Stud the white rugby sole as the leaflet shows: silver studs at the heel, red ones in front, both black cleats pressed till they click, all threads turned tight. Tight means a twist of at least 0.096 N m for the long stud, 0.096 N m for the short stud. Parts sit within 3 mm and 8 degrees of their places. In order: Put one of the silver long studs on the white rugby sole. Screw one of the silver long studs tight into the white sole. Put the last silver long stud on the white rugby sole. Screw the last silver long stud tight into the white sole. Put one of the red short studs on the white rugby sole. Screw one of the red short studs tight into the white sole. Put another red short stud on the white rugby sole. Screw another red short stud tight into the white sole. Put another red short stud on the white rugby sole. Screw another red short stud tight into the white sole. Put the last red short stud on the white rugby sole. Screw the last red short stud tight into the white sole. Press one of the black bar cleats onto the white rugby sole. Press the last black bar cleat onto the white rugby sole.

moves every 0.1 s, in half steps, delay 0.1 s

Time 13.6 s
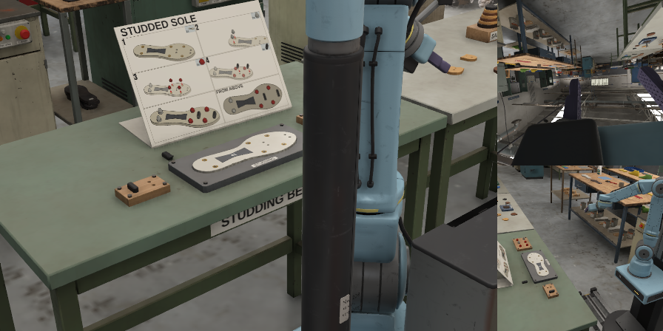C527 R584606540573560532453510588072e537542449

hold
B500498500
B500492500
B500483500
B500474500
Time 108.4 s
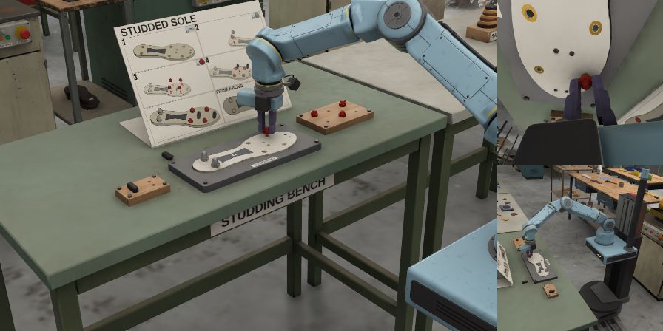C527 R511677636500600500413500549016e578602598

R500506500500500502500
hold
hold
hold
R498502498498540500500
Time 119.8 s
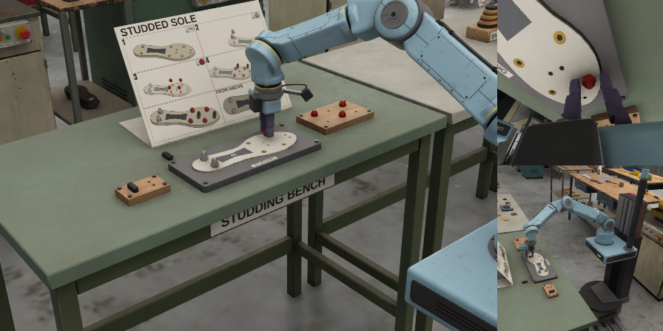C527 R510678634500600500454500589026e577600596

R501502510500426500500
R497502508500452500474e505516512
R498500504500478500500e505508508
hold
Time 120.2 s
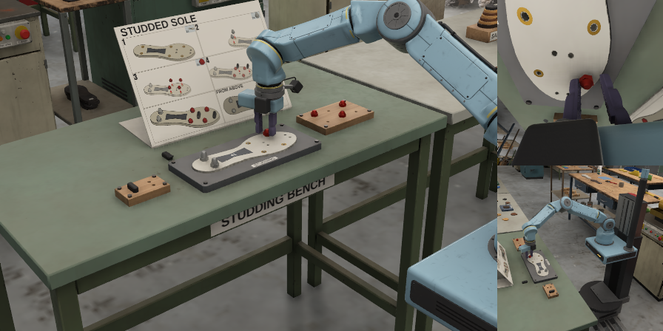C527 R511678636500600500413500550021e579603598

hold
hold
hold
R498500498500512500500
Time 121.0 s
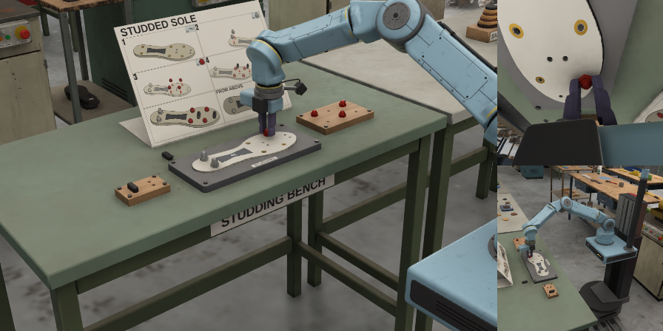C527 R510678635500600500441500580016e577601597

R494500497500602500500
R492500499500604500500e487498489
R492500501500604500500e487500489
R492500503500604500500e485500487
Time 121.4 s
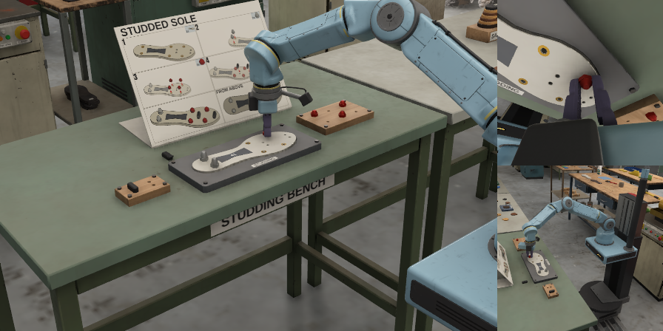C527 R508678635500600500515500599016e574600594

R494500503500604500500e482500486
R494500505500604500500
R495500507500606500500
R497500506500606500500
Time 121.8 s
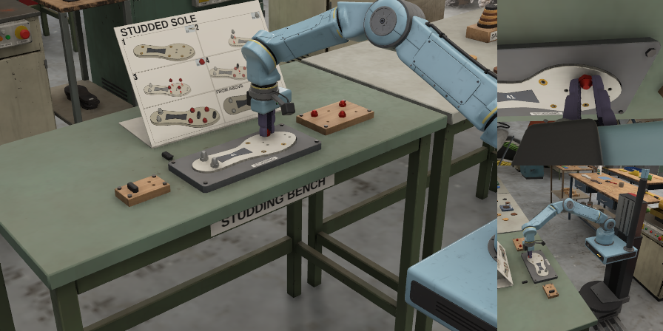C527 R507678636500600500581500558016e570600590

R499500506500606500500
R499500508500604500500e489502493
R501500508500604500500
R503500508500606500500
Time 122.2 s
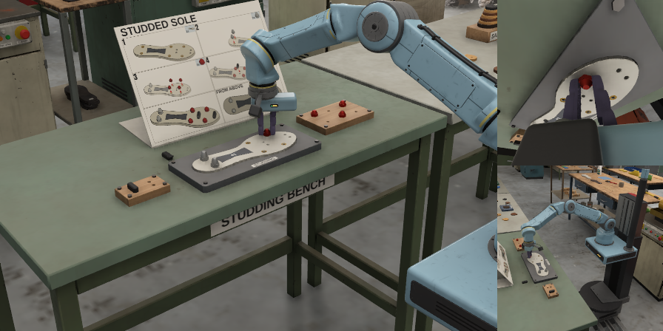C527 R507678637500600500598500481016e567601588

R505500506500608500500
R505500506500608500500
R507500505500608500500
R506498503500598500500
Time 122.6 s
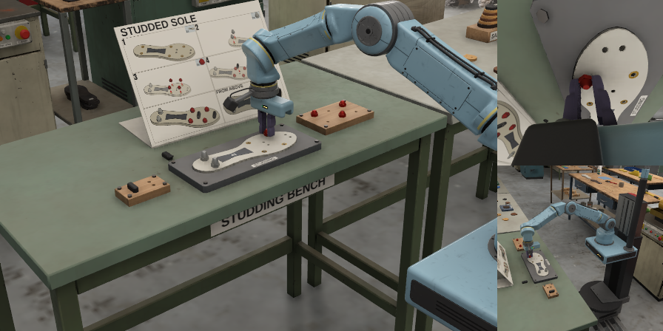C527 R508678638500600500553500415016e563600585

R506498501500586500500
R504498500500558500500
R502500500500524500500
hold
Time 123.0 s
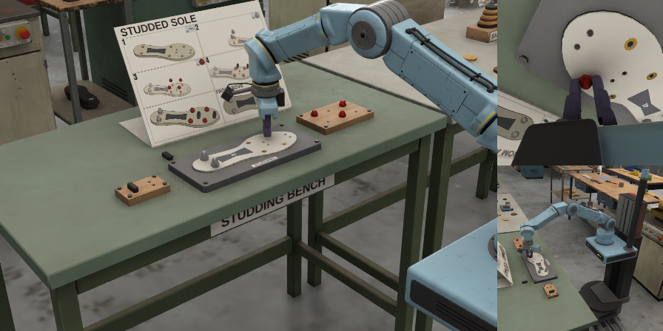C527 R509678639500600500501500400016e562600583

hold
R500498500500500500510
hold
hold
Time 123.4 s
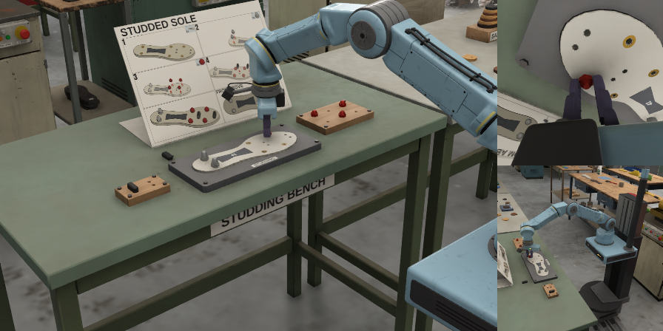C527 R509678639500600500501500400021e562600583

hold
hold
R500502502500488500500
R497502506500468500500
R495500507500442500500e510512517
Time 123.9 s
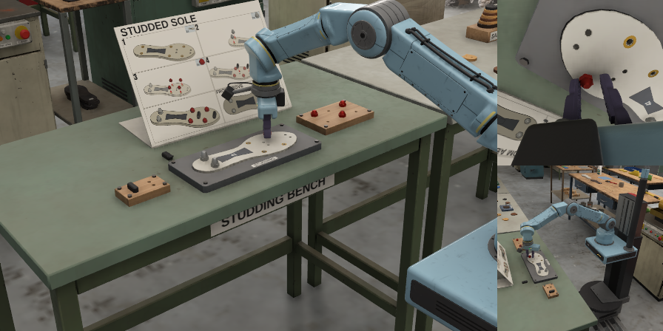C527 R509678639500600500505500400026e562600583

R492500501500414500500
R491498495500398500500
R489500493500396500500
R491500491500394500500
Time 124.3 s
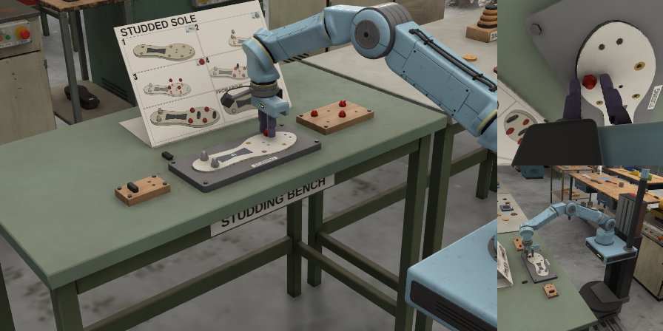C527 R507678639500600500568500427026e564602587

R495500490500390500500
R497500488500388500500
R499500488500390500500e518498514
R503500488500392500500e520494514
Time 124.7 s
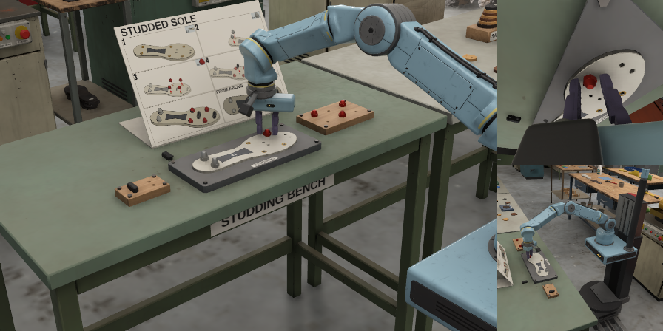C527 R506678637499600500600501491026e566602588

R505500489500392500500e517494512
R505500491502392500500e517496512
R507502493502394500500e519496512
R509500493500396500500e519496512
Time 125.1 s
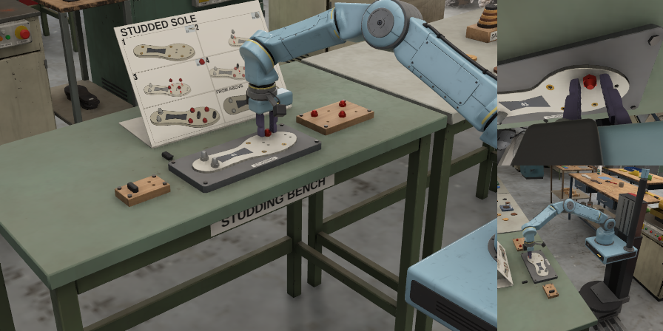C527 R507678635500600500566500575026e572600592

R510498495500396500500e520496514
R512500499500394500500e520498514
R512500501500396500500e520500514
R510500501500398500500e520504516
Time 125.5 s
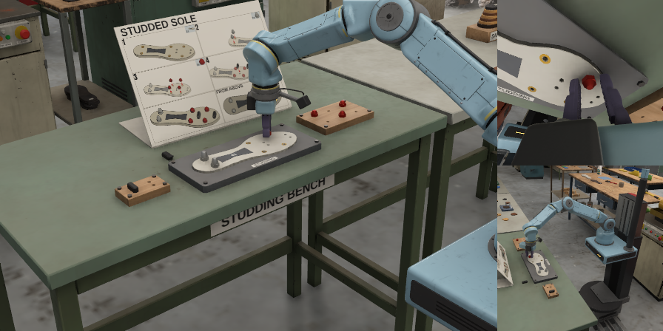C527 R509678634500600500502500600026e575600594

R510500503500398500500
R509502507500398500500
R503500508500416500500e514514517
R499500508500440500474
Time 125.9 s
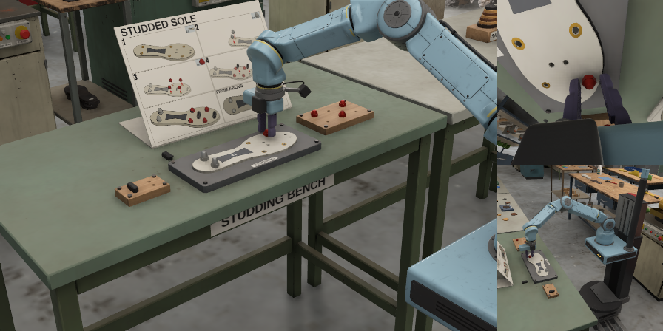C527 R511678635500600500426500567026e579602598

R499500508500466500500
R498500502500488500500
R498500500500498500500
hold
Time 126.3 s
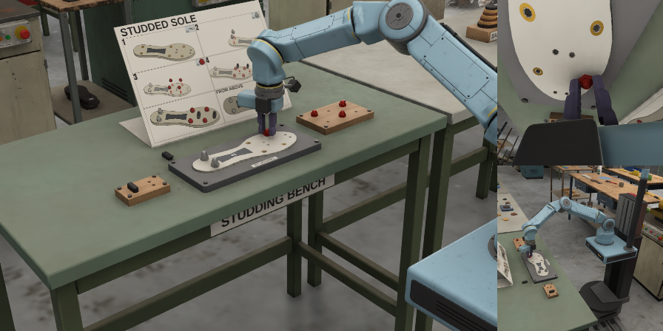C527 R511678636500600500413500549016e579603599

hold
hold
R500500498500528500500
R498500496500566500500
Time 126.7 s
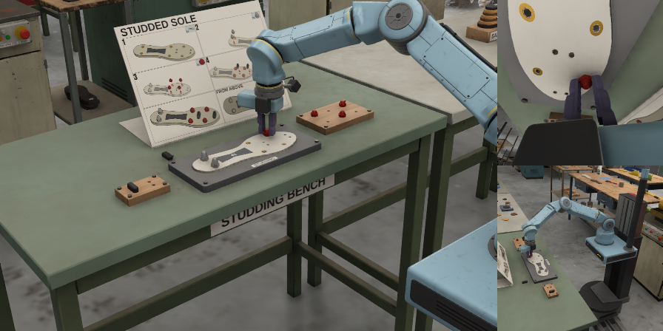C527 R510678636500600500413500549016e579603599

R495500494500588500500e484488481
R493500495500596500500
R494500497500600500500
R492500499500604500500
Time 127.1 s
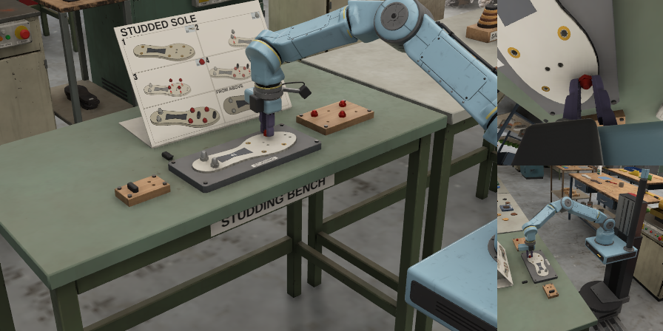C527 R509678635500600500466500594016e575601595

R492500501500604500500
R492500501500604500500
R494500503500604500500
R494500505500606500500
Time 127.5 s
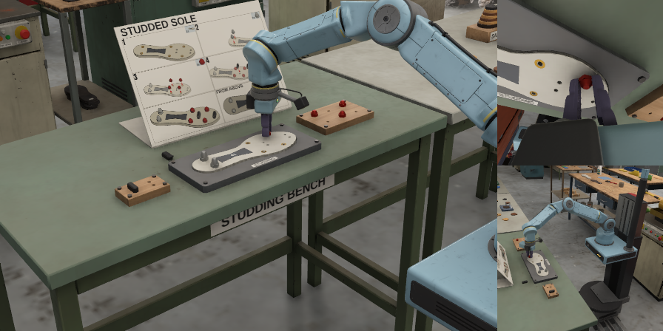C527 R508678635500600500543500590016e571600592

R495500507500606500500
R495500507500608500500
R497500506500608500500
R499500508500610500500
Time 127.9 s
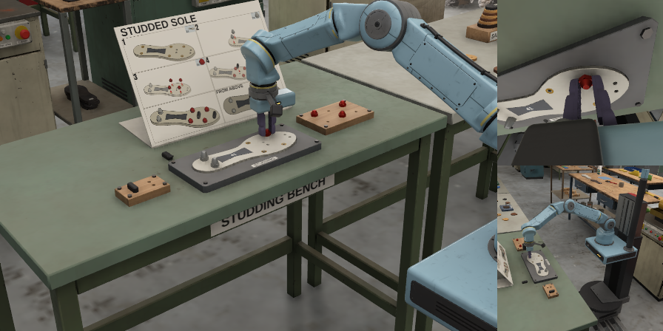C527 R507678636500600500595500530016e567600588

R501500508500610500500e489502493
R503500508500610500500
R503500506500610500500
R505500506500610500500
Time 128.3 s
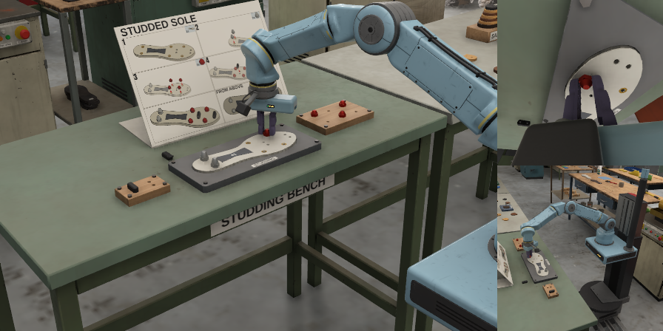C527 R507678638500600500586500449016e564601586

R507500505500610500500
R506500503500604500500
R506500501500592500500
R504500502500566500500
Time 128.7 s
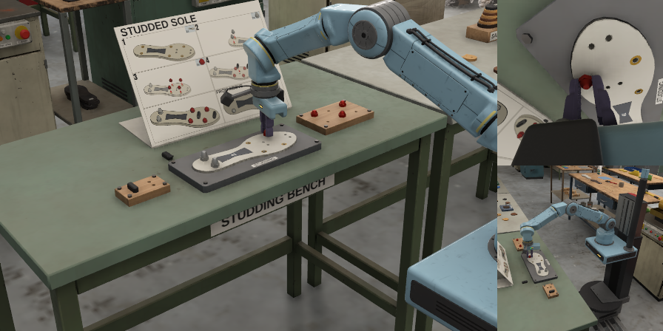C527 R508678639500600500523500403016e561600583

R502500500500532500500
hold
hold
R500500500
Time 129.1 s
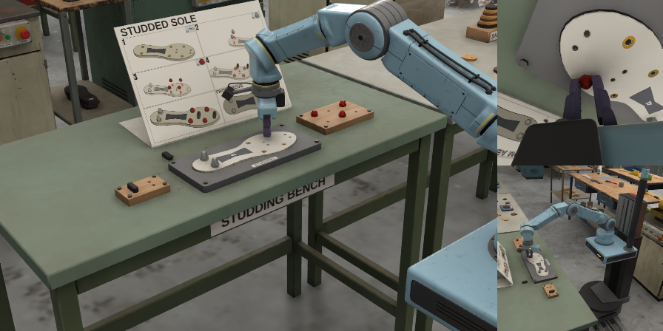C527 R509678639500600500501500400016e561600582

hold
R500500500500500500510
hold
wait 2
R500500502500492500500
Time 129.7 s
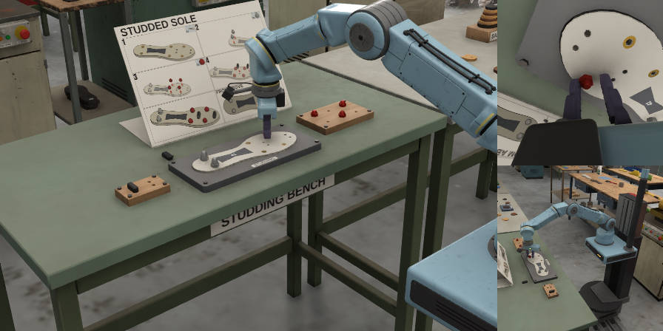C527 R509678639500600500501500400026e561600582

R497500506500472500500
R495500507500448500500
R492500501500420500500
R489500495500400500500e514506517
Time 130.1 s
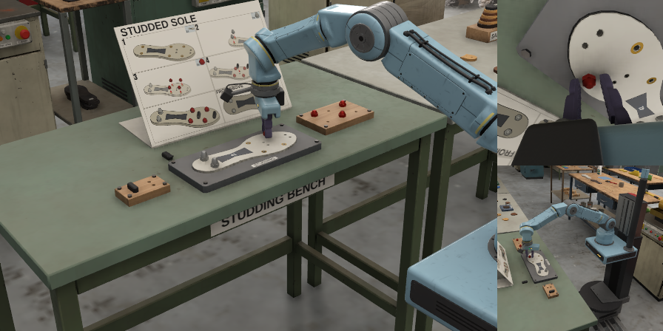C527 R508678640500600500522500402026e561601584

R491500495500394500500e516504517
R493500493500392500500e511502513
R495500488500392500500e511500511
R495502488500390500500e513498511
